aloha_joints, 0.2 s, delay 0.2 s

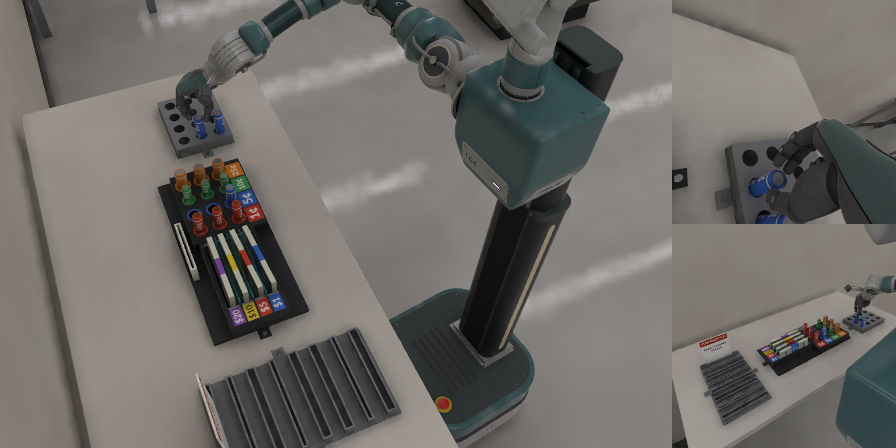R joints 37 95 -52 99 -125 57 -110, 453 -572 93, 0 -1 -100, 65 -76 1, 23, tips 15 28 125, 24 66 125, 6 66 125, -10 40 66, -22 39 60. Torso joints 705. Base. Camera 784 588 1179, -32 -52 -79, -86 51 1
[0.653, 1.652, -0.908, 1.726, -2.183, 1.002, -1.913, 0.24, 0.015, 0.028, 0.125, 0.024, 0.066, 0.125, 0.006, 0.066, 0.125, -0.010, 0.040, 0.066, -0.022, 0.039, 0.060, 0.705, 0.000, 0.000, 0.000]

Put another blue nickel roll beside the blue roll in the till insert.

[0.637, 1.639, -0.924, 1.715, -2.209, 0.978, -1.890, 0.01, 0.015, 0.032, 0.124, 0.024, 0.058, 0.125, 0.006, 0.057, 0.126, -0.010, 0.040, 0.066, -0.021, 0.039, 0.059, 0.705, 0.000, 0.000, 0.000]
